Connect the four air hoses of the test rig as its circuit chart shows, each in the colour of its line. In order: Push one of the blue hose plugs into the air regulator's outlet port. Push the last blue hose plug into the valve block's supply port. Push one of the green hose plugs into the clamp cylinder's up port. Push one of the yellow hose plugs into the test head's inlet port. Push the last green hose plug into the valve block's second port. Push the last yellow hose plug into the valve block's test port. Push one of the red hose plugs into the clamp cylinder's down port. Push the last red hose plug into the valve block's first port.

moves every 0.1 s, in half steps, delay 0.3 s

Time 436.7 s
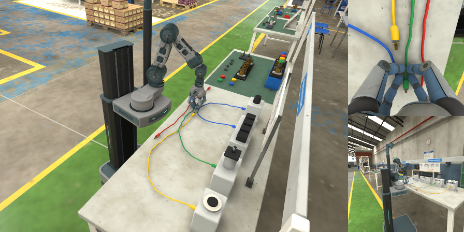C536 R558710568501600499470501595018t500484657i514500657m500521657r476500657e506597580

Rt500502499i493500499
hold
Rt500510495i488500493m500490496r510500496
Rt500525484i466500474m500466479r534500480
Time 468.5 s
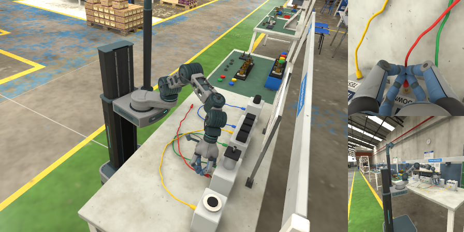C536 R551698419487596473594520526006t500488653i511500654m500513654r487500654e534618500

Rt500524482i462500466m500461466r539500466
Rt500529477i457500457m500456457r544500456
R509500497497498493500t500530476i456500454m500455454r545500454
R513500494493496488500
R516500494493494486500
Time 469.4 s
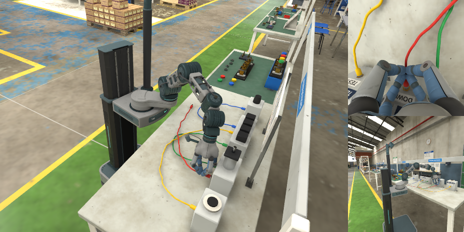C536 R552698418495595470595514527006t500488653i511500654m500513654r488500654e531616502

R540498490
R534498491m500455454
hold
hold
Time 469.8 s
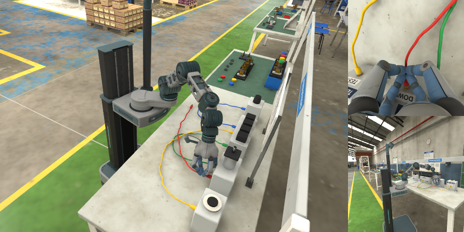C536 R554698417497595469595512527006t500489653i511500654m500513654r488500654e531617501

R518500495
R503500499
R493500503
R485502505
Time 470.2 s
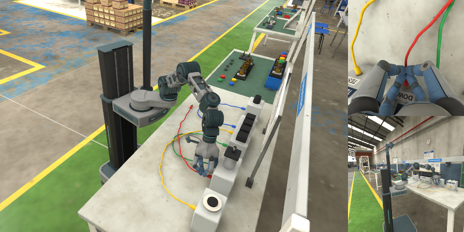C536 R554698417497595469596512527005t500489653i511500654m500513654r488500654e531617502

R488502504
R491500503t500527479i459500460m500458460r542500460
R489500502t500530476i456500454m500455454r545500454
hold
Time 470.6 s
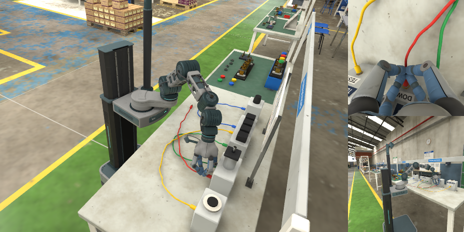C536 R553698417499595467595511529005t500489653i511500654m500513654r488500654e530615503

R490500501
R494500501
R497500501t500529476
Rt500521485i466500470m500464470r535500470
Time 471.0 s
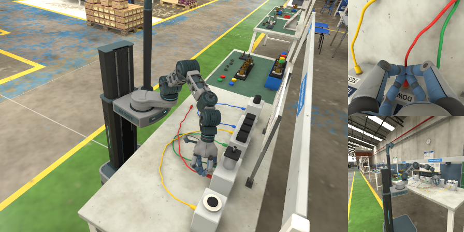C536 R553698417499595467595511530005t500489653i511500654m500513654r488500654e530615503

R494500501t500502498i491500493m500489493r510500493
R496500502t500487504i512500503m500511503r489500503
Rt500484505i516500504m500514504r485500504
Rt500482506i519500505m500516504r483500504
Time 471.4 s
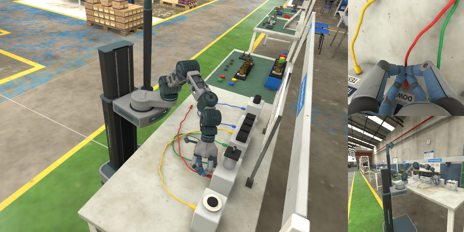C536 R553698417499595468595511529006t500489653i511500654m500513654r488500654e530615503

Rt500493502i514500504m500508502r490500502
Rt500499500i504500501m500502500r498500500
Rt500502500i499500500m500499500
Rt500502500
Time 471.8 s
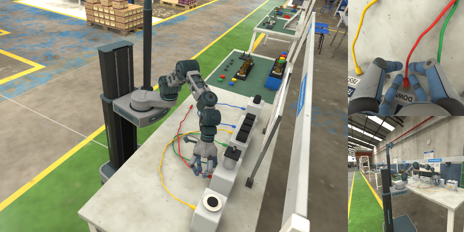C536 R552698417499595468595511529032t500474657i524500657m500525657r475500657e530615503

Ri497500500
Rr501500500
Ri499500500
R496498502
R480486516
R464470533
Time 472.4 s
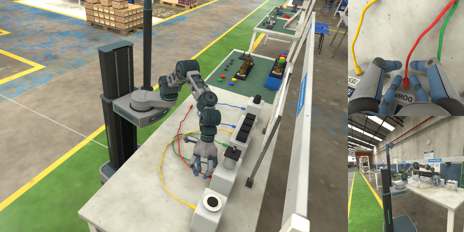C536 R552698418499595468595511529034t500474658i526500658m500527658r473500657e530615503

R458454561498492496500
R459448583497484493500t500495500i506500500m500505500r495500500
R466456602495474489500t500492500i508500500m500508500r492500500
R471470613493466486500
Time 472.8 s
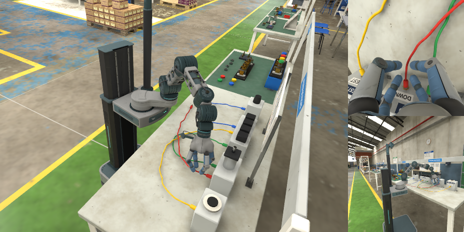C536 R547694422499594467595511530034t500474658i526500658m500527658r474500657e527612507

R478480617490462486500
R484486619489458488500r498500500
R490492620488456490500
R495496621488454492500e465488604
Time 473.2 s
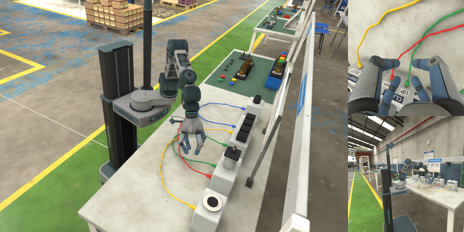C536 R541686444515592463588505548048t500466658i533500658m500533658r467500657e517600530

R498498619492452502500e469494594
R501500618498452511500
R506504611507454519500
R507506610512454525500
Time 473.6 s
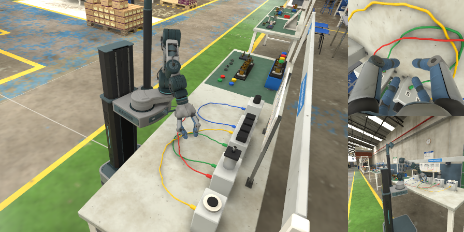C536 R539684470533587462568506573050t500466658i534500658m500534658r466500657e508595555

R508504611511452527500
R511506615509452523500
R512510616505452518500
R514512617503452514500
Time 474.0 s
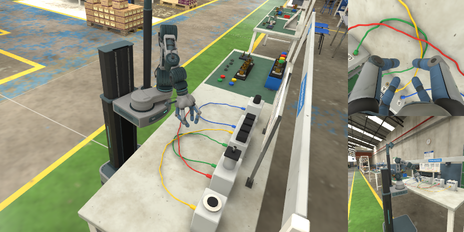C536 R541685498530593479533511594050t500466658i534500658m500535658r465500657e502595574

R514514617503452517500
R514516617506454523500
R518520615506458528500
R519524613506462528500
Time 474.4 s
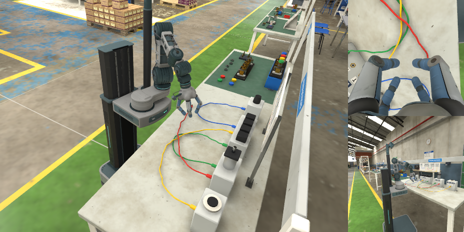C536 R543688524524597490497511599050t500466658i534500658m500535658r465500657e494595586

R518530610505466525500
R518538600506470520500
R514542574504482512500
R509540544502492504500
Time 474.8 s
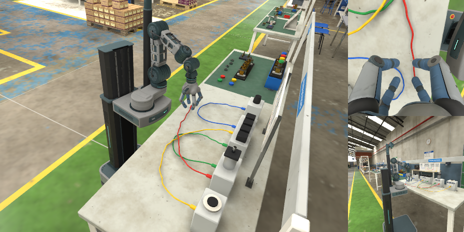C536 R547693548506600498467504594050t500466658i534500658m500535658r465500657e489595585

R503524521502498501500
hold
hold
hold
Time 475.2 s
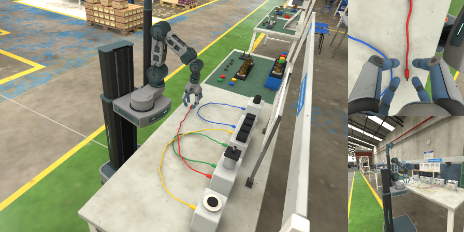C536 R548700560500600500458500591050t500466658i534500658m500535658r465500657e493595582

hold
hold
R498512499500498500500t500506500i494500500m500495500r505500500
R497524498500496500500
R499532497500496500500t500506500i494500500m500495500r505500500
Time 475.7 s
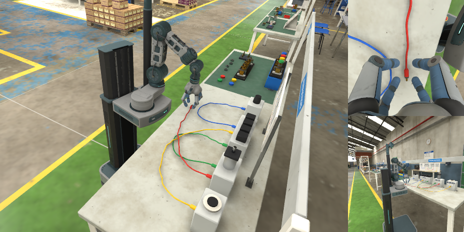C536 R548700560500600500459500591050t500466658i534500658m500535658r465500657e493595582

R499534497498496499500t500505500i495500500m500495500r505500500
R498536499t500502500i498500500m500499500r501500500
R499534502t500508497i488500495m500489496r511500496
R500522500t500501500i499500500m500497500r503500500
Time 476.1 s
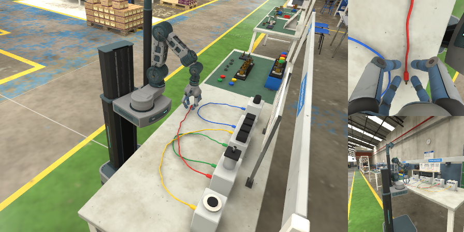C536 R548706559500600500457500590039t500472658i528500658m500530658r470500657e497595581

hold
Rt500502502i499500502m500499502r501500502
Rm500498501r502500501
Rt500504501i497500501m500497501r503500501
